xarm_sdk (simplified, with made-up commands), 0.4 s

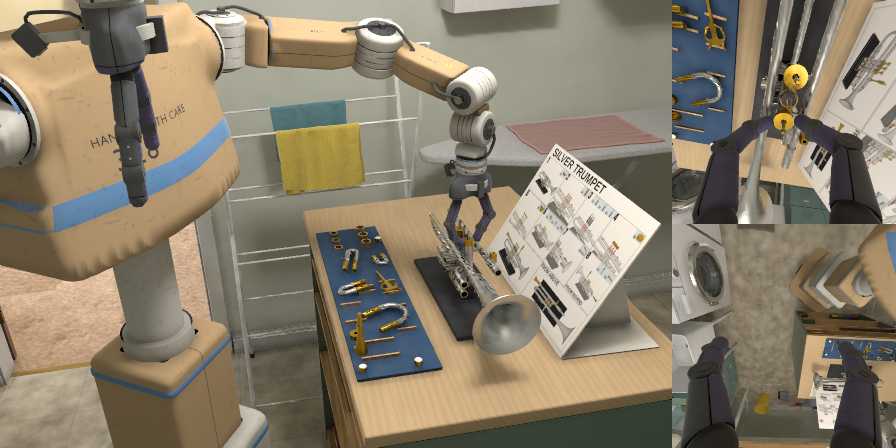R 297 -259 569, 0 0 -100, -57 82 0, 126, tips 0 -74 146, 0 74 147. L 447 451 156, 0 0 -100, 65 76 0, 23, tips 0 20 145, 0 -19 146. Base. Camera 728 -716 784, -40 80 -44, 91 42 -6
right.set_servo_cartesian([297.0, -258.6, 568.6, 179.9, 0.1, -145.4])
right.set_gripper_position(850)
right.move_thumb(0.0, -74.4, 146.1)
right.move_index(0.0, 73.6, 146.7)
left.set_servo_cartesian([446.7, 450.6, 156.0, -179.9, 0.1, 139.7])
left.set_gripper_position(154)
left.move_thumb(0.0, 20.2, 145.2)
left.move_index(0.0, -19.2, 145.8)
base.move(0.0, 0.0, 0.0)

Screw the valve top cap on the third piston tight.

right.set_servo_cartesian([297.0, -258.8, 568.5, 179.8, 0.1, -145.4])
left.set_servo_cartesian([446.6, 451.2, 156.4, -179.8, 0.1, 170.9])
left.set_gripper_position(157)
left.move_thumb(0.0, 17.2, 146.2)
left.move_index(0.0, -21.6, 146.8)
base.move(0.1, -0.1, 0.0)
